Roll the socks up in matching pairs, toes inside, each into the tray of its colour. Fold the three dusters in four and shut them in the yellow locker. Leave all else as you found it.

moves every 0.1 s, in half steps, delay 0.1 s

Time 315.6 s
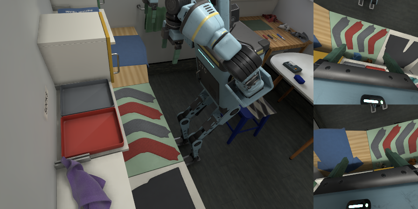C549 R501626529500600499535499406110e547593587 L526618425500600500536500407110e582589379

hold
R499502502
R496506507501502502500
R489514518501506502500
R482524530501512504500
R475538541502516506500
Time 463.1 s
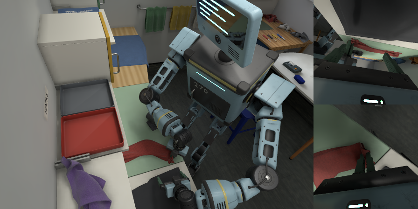C549 R550752371493600502591508459006e510698434 L541736336479567571404500473110e623677316

R499482502491500476490
R499482502491500476500
R496482501491500478500
R494486502489498476500
R493490504488500472500
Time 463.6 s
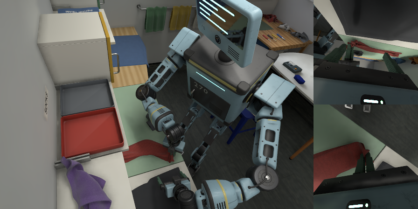C549 R549747372514599495590485459005e504700443 L541736336479567571404500473110e623677316

R492492507486500469500
R487492506485500469500
R485492506485500469500
R483494507486500467500
R481494508486500467500
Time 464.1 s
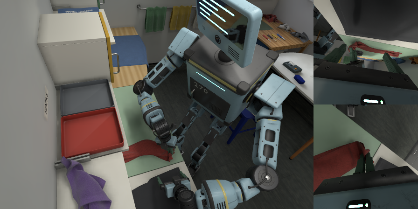C549 R547745373537591484583459462005e499703456 L541736336479567571404500473110e623677316

R481498508485500469500
R483500507485500471500
R484506509487500470500
R481508508486500469500
R481512508485500469500
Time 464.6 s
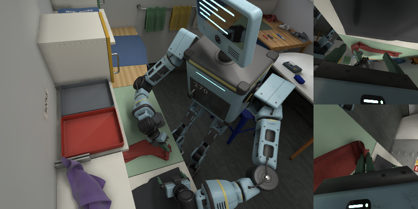C549 R541745375565571472565430471005e499707468 L541736336479567571404500473110e623677316

R481514508486500473500
R489510505493500483500
hold
hold
R502500499500500500500
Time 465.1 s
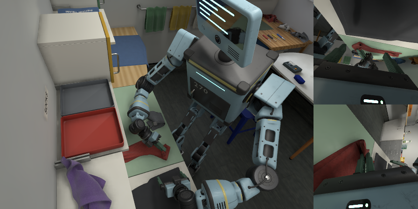C549 R538747377577554466549416478004e502710473 L541736336479567571404500473110e623677316

hold
hold
R498502501501502502500
R497504503501502504510
R499504502501502504504
hold
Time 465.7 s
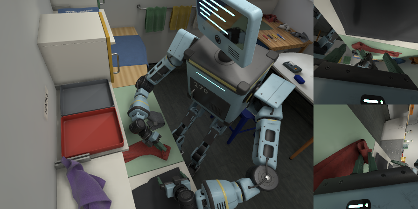C549 R538748377576556466551417477013e502710473 L541736336479567571404500473110e623677316

R500498500500500500506
R498498501500500500513
R498496499
R498496501498500501503
R491494505500504506500
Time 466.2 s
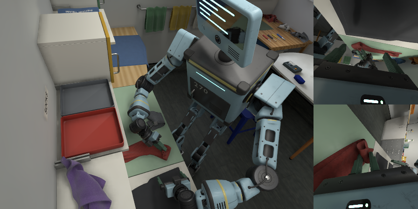C549 R537747377575556465551417477023e502710473 L541736336480567571404500473110e623677316

R482492510500508513503
R476488511498508515500e478484525
R478488511501508516503
R486488508502508522500
R499490502505506530504
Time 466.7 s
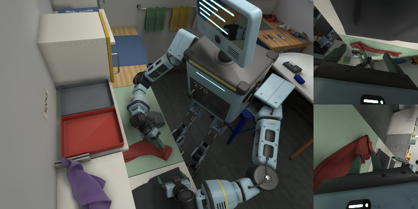C549 R533745379566564461558423474029e498707478 L541736336480567571404500473110e623677316

R508490500508504533500
R513488500508506533503
R516488499506506534500
R518490499506506534504
R518492499506506536500
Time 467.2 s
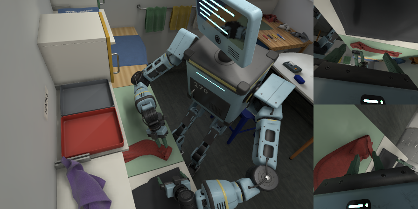C549 R535741379538584462579449465040e495704476 L541736336480567571404500473110e623677316

R516496499508504535500
R514498498512502534500
R513500496515502531503
R513500496517500530500
R513502496520498532500
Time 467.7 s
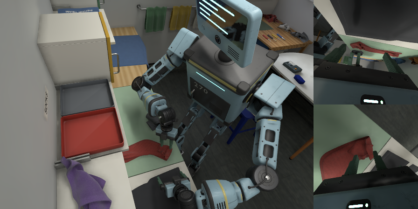C549 R539740379508595470589480459043e497704463 L541736336480567571404500473110e623677316

R515502494518498532500
R514500492517500530500
R509498495512500519500
R504500499504500505503
hold
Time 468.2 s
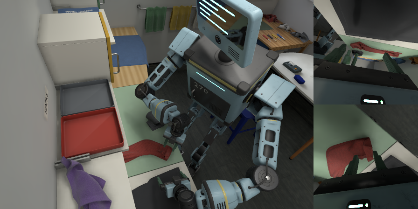C549 R543740377485597484591507459044e503701446 L541736336480567571404500473110e623677316

hold
R500500500500500500500
hold
hold
hold
R500508492508500512500e509490472
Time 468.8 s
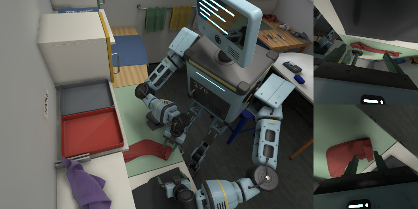C549 R542740377485598484591507459046e503701447 L541736336479567571404500473110e623677316

R500516485515498523497e523484449
R500518485518498526500e528486448
R497520490516498525500e523480451
R495524497511500516500e507480469
R492526502e498490492
